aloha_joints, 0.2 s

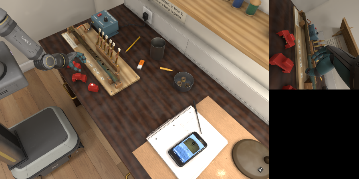R joints 41 25 -1 132 -77 -43 0, 423 -161 101, 37 -21 -90, 77 61 17, 38, tips 13 14 104, 18 65 106, 3 64 106. Torso joints 551. Base. Camera 238 -854 884, 33 45 -83, 80 -60 0
[0.717, 0.434, -0.014, 2.303, -1.340, -0.745, -0.006, 0.47, 0.013, 0.014, 0.104, 0.018, 0.065, 0.106, 0.003, 0.064, 0.106, 0.551, 0.000, 0.000, 0.000]

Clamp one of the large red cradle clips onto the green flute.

[0.728, 0.372, -0.073, 2.368, -1.563, -0.727, -0.044, 0.47, 0.013, 0.014, 0.104, 0.018, 0.065, 0.106, 0.003, 0.065, 0.105, 0.551, 0.000, 0.000, 0.000]
